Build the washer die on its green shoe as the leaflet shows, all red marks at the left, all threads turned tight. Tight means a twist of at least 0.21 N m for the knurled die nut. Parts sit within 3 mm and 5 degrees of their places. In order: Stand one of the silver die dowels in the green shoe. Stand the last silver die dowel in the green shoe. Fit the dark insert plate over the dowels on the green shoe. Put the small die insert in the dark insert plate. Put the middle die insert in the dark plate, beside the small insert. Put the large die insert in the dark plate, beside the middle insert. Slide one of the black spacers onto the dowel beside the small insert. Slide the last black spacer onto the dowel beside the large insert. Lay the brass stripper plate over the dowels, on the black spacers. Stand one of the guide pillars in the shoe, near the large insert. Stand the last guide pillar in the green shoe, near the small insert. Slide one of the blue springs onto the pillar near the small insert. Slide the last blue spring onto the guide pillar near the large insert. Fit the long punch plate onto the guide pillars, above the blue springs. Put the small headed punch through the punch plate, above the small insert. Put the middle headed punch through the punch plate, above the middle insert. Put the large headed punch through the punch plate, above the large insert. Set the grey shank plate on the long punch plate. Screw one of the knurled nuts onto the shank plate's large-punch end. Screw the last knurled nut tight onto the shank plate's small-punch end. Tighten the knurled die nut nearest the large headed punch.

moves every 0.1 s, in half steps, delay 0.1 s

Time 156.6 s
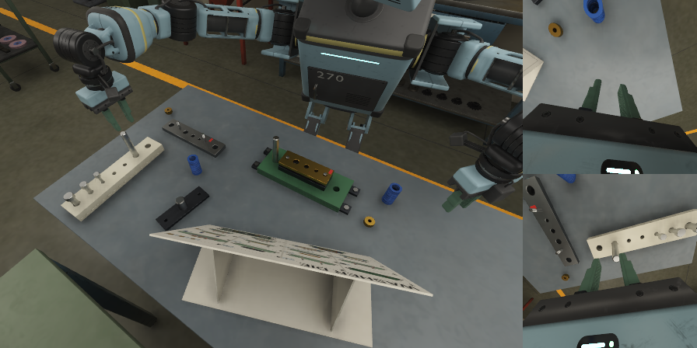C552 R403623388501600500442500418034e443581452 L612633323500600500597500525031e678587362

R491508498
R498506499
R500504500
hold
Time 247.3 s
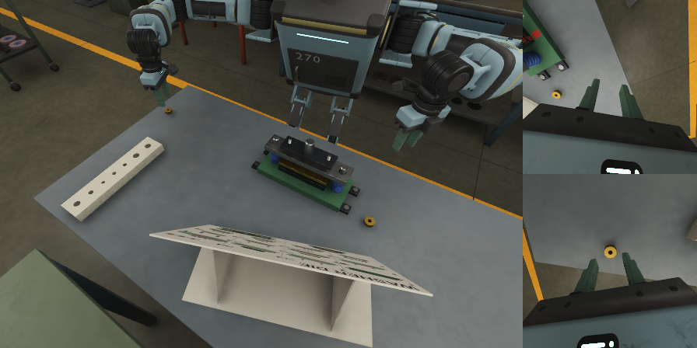C552 R411649448500600500484500401044e421596524 L599633371501600500595499532037e670588398

R500516500
R500506500
R500502500
hold
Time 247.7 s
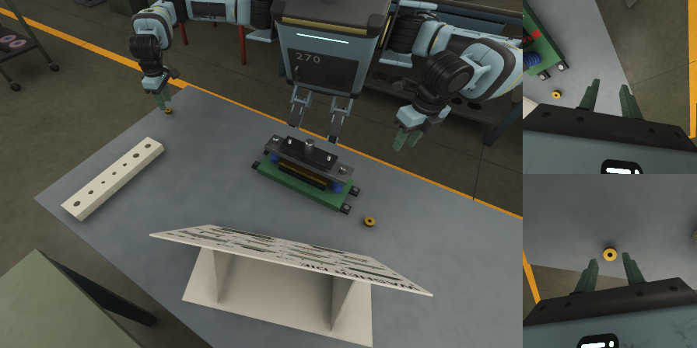C552 R411652448500600500484500401044e421597524 L599633371501600500595499532037e670588398

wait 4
R498500499
hold
hold
hold
R501510498
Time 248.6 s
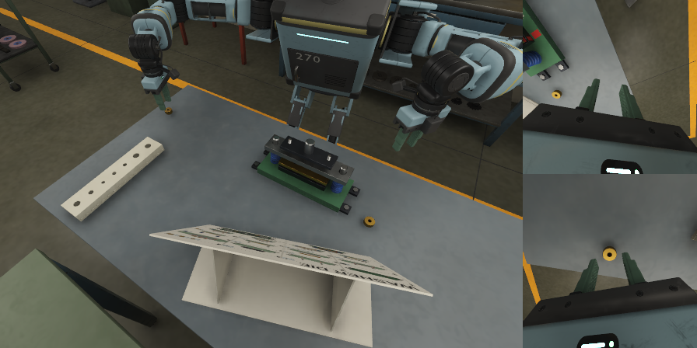C552 R411652448500600500484500401044e421597524 L599633371501600500595499532037e670588398

R501518498
R500526500
R500528500
R500524500
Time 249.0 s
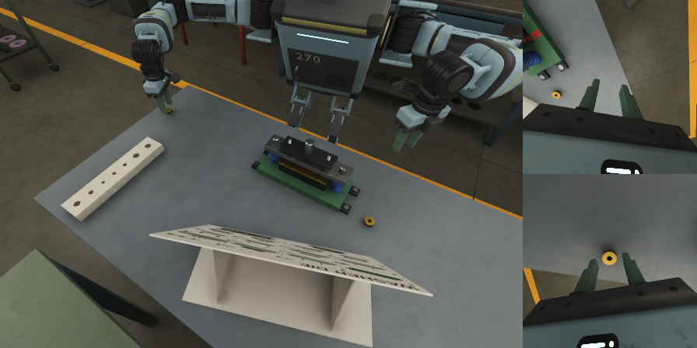C552 R411657448500600500484500401044e421597524 L599633371501600500595499532037e670588398

R500520500
R500512500
R500506500501500498460
R500502500501500498460
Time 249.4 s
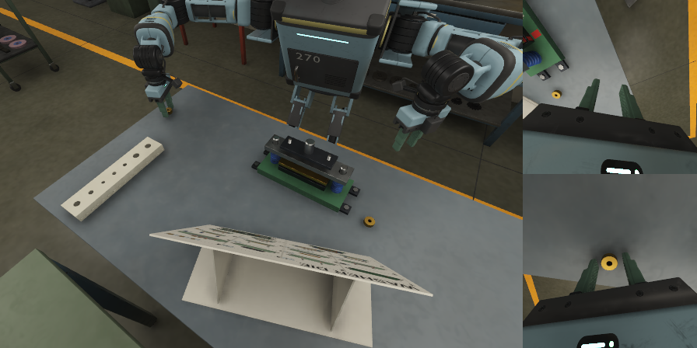C552 R411660448500600500484500401044e421598524 L599633371501600500595499532037e670588398

R500500500500500500462
hold
hold
R501492498
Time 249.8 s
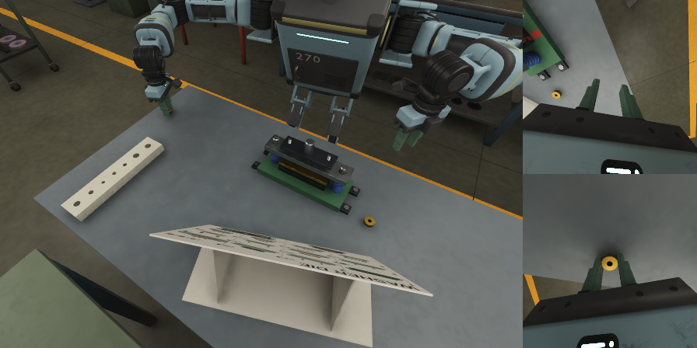C552 R411661448500600500484500401027e421598523 L599633371501600500595499532037e670588398

R508480496500498500500e500488497 Le499500502
R531470481500484500500
R556462463500470500500
R573464451500462500500
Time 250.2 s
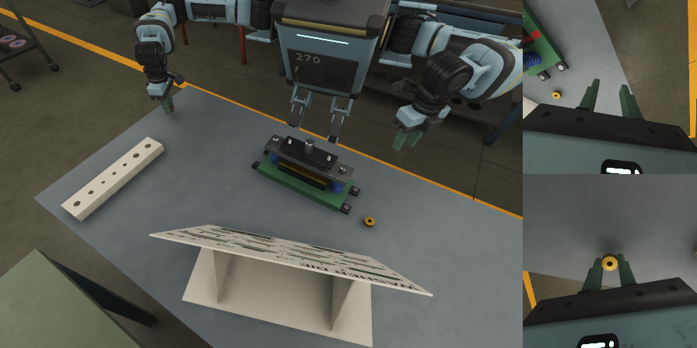C552 R416656445500600500493500400027e421596522 L599633371501600500595499532037e670588398

R580468449500460500500
R583470449500458500500
R584472447501458498500e506478433
R582474446501458498500e510472431
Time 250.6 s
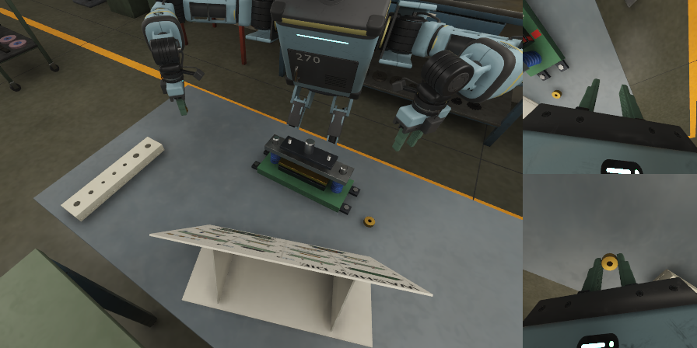C552 R433649433500600500524500403027e420593510 L599633371501600500595499532037e670588398

R584472444500458500500
R581474447500458500500
R584472447498458499500
R582472446498458499500
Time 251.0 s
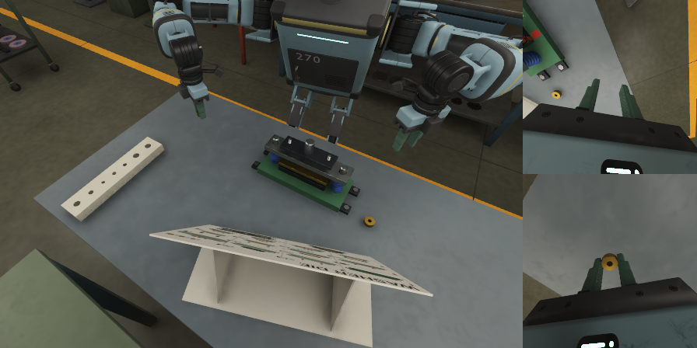C552 R451643421500600500554500416027e423587494 L599633371501600500595499532037e670588398

R582472446500458500500e534476422
R582474446500458500500e540476422
R582472446500460500500e544478427
R582472446500458500500e550482425
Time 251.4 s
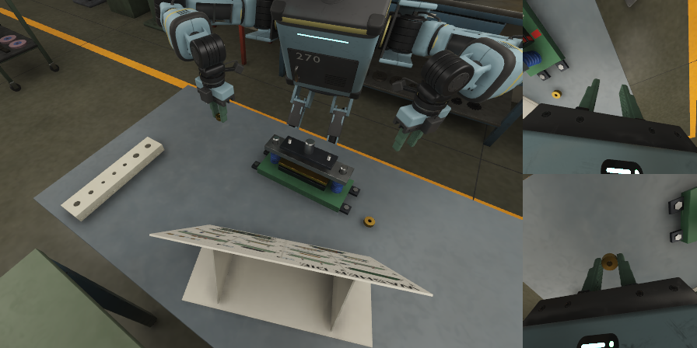C552 R470636408500600500578500437027e430583477 L599633371501600500595499532037e670588399

R581472447500458500500e555482429
R581472447498458499500
R584472447498460499500
R582474446500460500500
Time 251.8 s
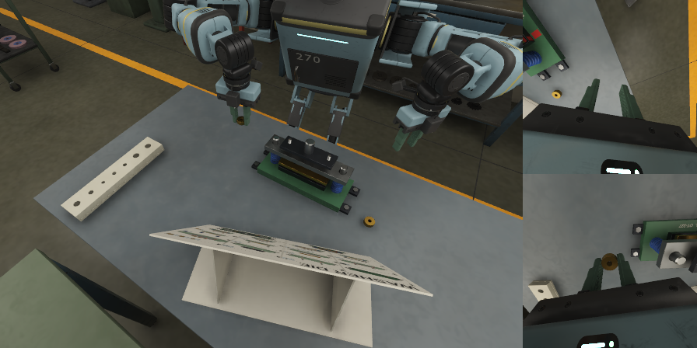C552 R488630396500600500594500465027e442579461 L599633371501600500595499532037e670588399

R582472446500458500500
R582474446498458499500
R581474447498458499500
R573478454499464502500e581492457
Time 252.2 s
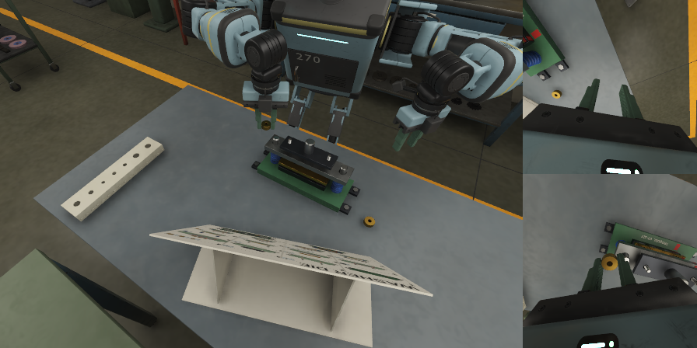C552 R506624384500600500600500497027e459577446 L599633371501600500595499532037e670588398

R564484459499470502500e575490468
R549492468498476499500
R533498478498484499500
R517502488
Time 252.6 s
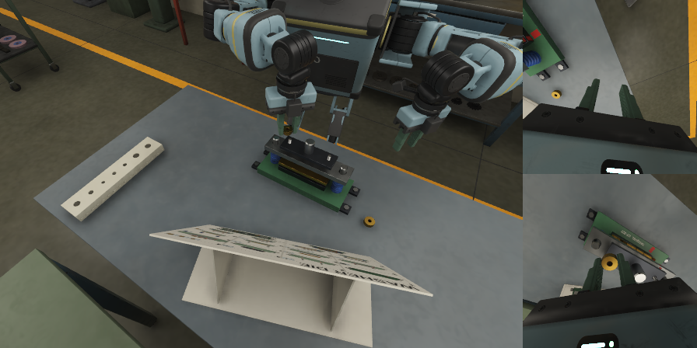C552 R518621375500600500598500518027e475576439 L599633371501600500595499532037e670588399

R504506495
R498506499500500500500
R500504500
hold
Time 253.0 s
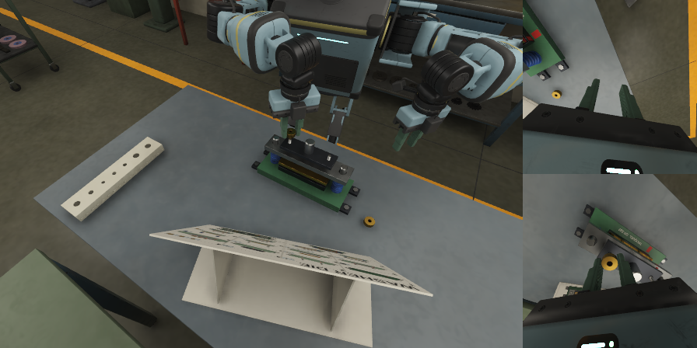C552 R520622374500600500598500520027e477577437 L599633371501600500595499532037e670588399

R500500500
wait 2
R500502500
R500506500
R500508500
R500508500
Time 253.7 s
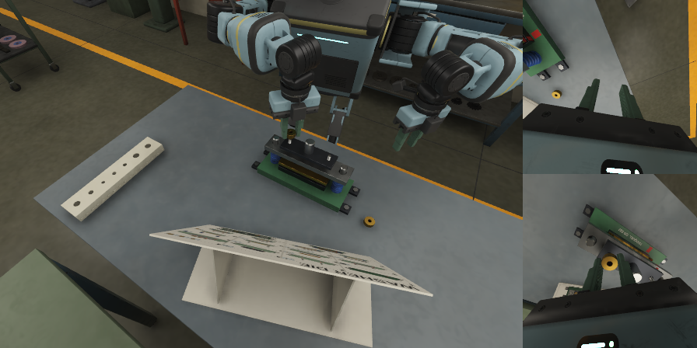C552 R520623374500600500598500520027e477577437 L599633371501600500595499532037e670588399

R500508500
R500508500
R500510500
R500512500
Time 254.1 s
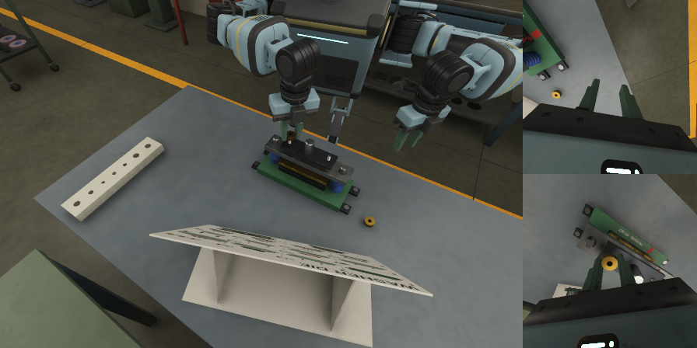C552 R520625374500600500598500520027e477578437 L599633371501600500595499532037e670588399

R502516501
R502512501500500500500
R500506503
hold
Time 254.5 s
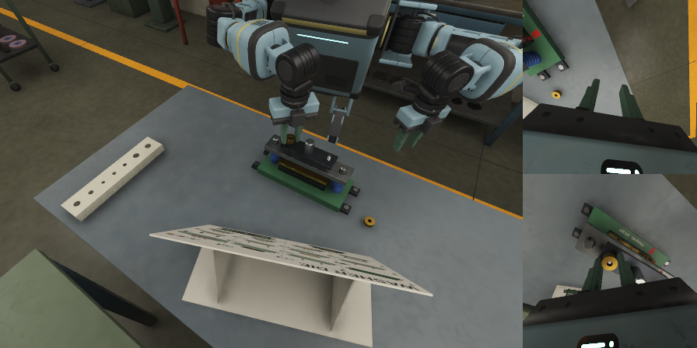C552 R520627374500600499598500520027e477580437 L599633371501600500595499532037e670588399

hold
hold
R500502503500546500500
R500502503500592500500
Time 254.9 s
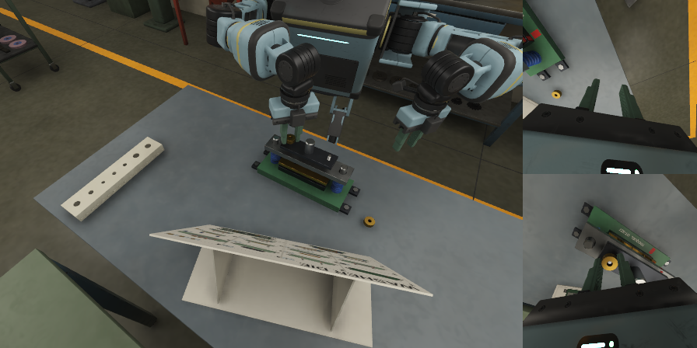C552 R520627374500600499599500515027e476580437 L599633371501600500595499532037e670588399

R500502503501608498500
R500502503501610498500e503486503
R500502503500610500500
R500502503500610500500
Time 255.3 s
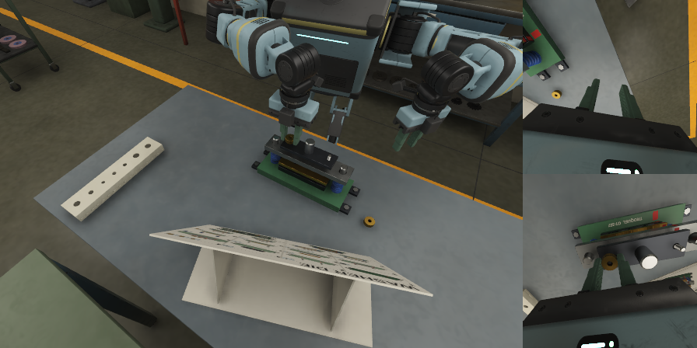C552 R520627374500600499579500439027e477577437 L599633371501600500595499532037e670588399

R500502503500610500500
R502502501500612500500
R502502501500612500500
R502502501500612500500e505486504
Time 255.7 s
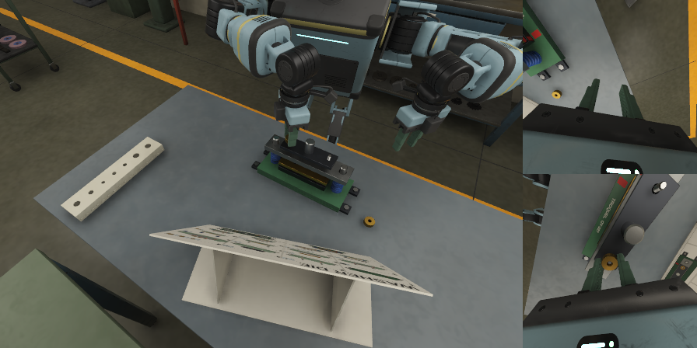C552 R520627374499600499508499400027e477575438 L599633371501600500595499532037e670588399

R502502501500610500500
R502502501500610500500
R502502501500610500500e507484503
R502502501500608500500
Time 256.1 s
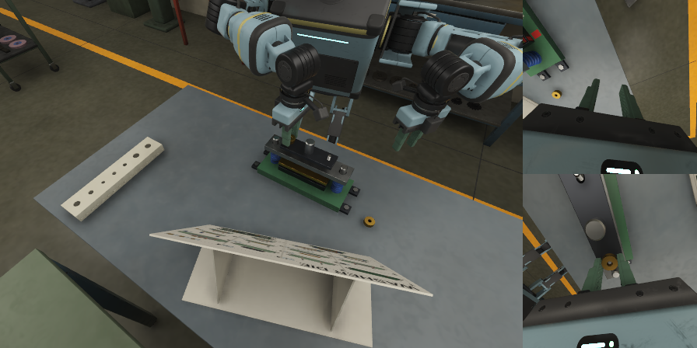C552 R520627374500600500431500428027e478573438 L599633371501600500595499532037e670588399

R502502501500608500500
R502502501499610502500
R502502501499610502500e511478506
R500502500500610500500
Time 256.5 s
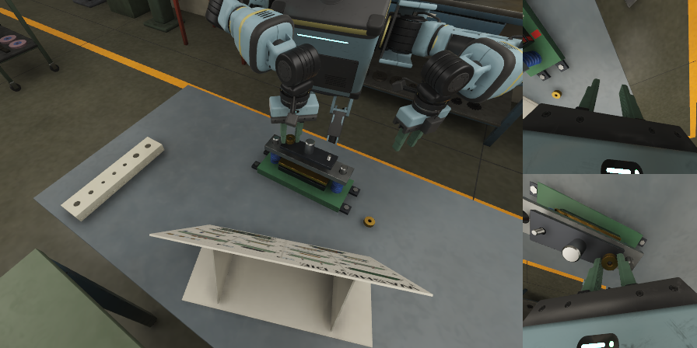C552 R520627374500600499400500503027e480569439 L599633371501600500595499532037e670588399

R499502502500608500500
R499502502500608500500
R499504502500610500500
R499504502500610500500e518478507
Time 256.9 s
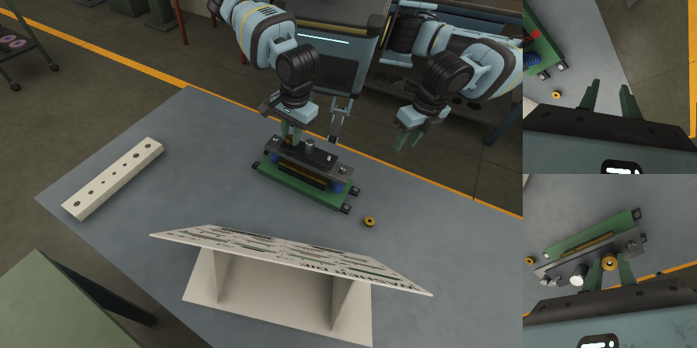C552 R520627374500600499435501576027e482565440 L599633371501600500595499532037e670588399

R499504502500610500500
R499504502502608501500
R497504503502610501500
R497504503500604500500
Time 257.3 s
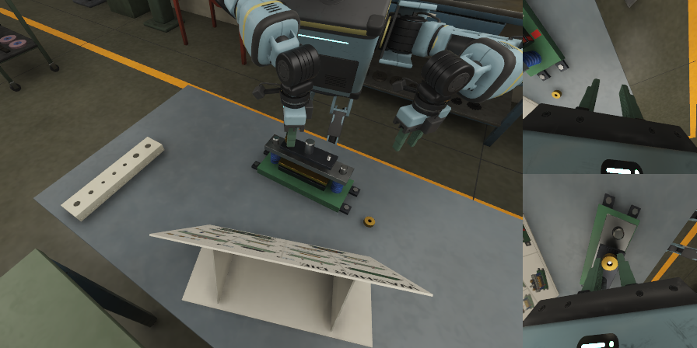C552 R520627374500600499513501599027e486561442 L599633371501600500595499532037e670588399

R497504503502562501500
R497502503502522501500
hold
hold
